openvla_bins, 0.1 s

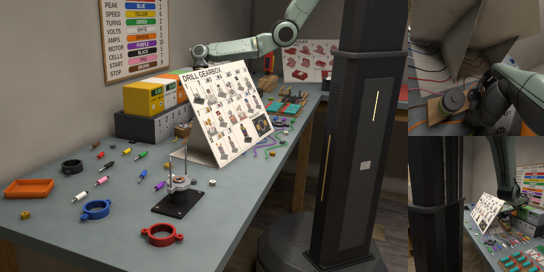R 8 -72 1397, -1 94 34, 6 34 -94, 20, tips 22 29 129, 23 82 131, 8 53 78, -14 51 69. Base. Camera 443, 1 -94 -34

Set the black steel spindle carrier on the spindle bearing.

128 124 127 128 128 128 11 128 128 128 128 128 128 128 128 128 128 128 128 128 128 128
